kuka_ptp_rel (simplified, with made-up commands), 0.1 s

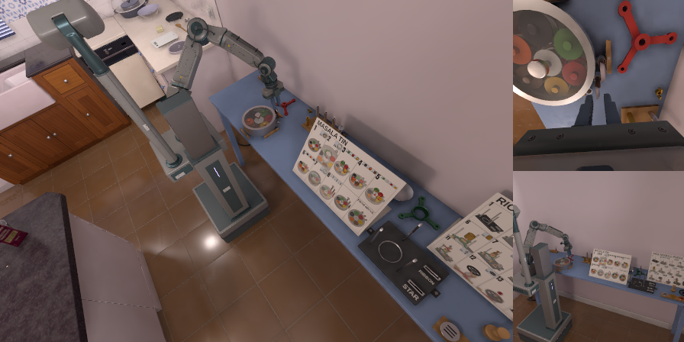R joints 66 49 -62 105 45 50 35, -139 -472 117, -17 0 -99, 0 -100 0, 18. Torso joints 533. Base. Camera -1002 56 993, 54 -19 -82, -55 -82 -18

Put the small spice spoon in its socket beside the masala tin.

PTP_REL {A1 -0.73, A2 -0.77, A3 -0.38, A4 -0.06, A5 -0.76, A6 0.34, A7 -0.15}
